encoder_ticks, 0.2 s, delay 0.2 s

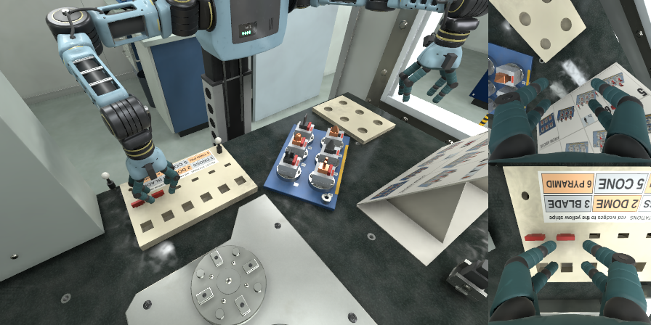R joints 69 94 -83 101 -91 75 99, 376 -504 68, 0 1 -100, 4 100 1, 37, tips 19 -27 131, 19 26 131, -19 26 131, -19 -26 131. L joints 92 27 -82 59 -93 98 81, 599 199 201, 0 1 -100, 66 75 1, 60, tips 19 38 131, 19 -38 131, -19 -38 131, -19 38 131. Torso joints 727. Base. Camera 819 -531 548, -59 39 -71, 57 82 -2
2834,3122,1098,3198,1014,2906,3176,37,19,-27,131,19,26,131,-19,26,131,-19,-26,131,3095,2355,1114,2720,986,3168,2967,60,19,38,131,19,-38,131,-19,-38,131,-19,38,131,727,0,0,2048

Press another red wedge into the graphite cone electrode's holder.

2831,3129,1098,3192,1014,2904,3167,37,19,-26,131,19,26,131,-19,26,131,-19,-26,131,3095,2355,1114,2720,986,3168,2967,59,19,38,131,19,-38,131,-19,-39,131,-19,38,131,727,0,0,2048
